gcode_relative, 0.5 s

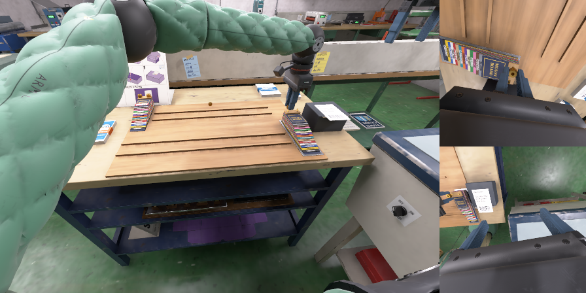R 598 -719 308, 0 0 -100, 0 -100 0, 110. L 665 -431 91, 0 0 -100, 99 -11 0, 17. Camera 142 -29 400, 74 -18 -65, -24 -97 -1

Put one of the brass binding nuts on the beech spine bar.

T1 G91 G1 X0.3 Y0.3 Z0.0
T2 G91 G1 X0.4 Y0.1 Z-9.0 A0.0 B0.0 C0.0 S14.3
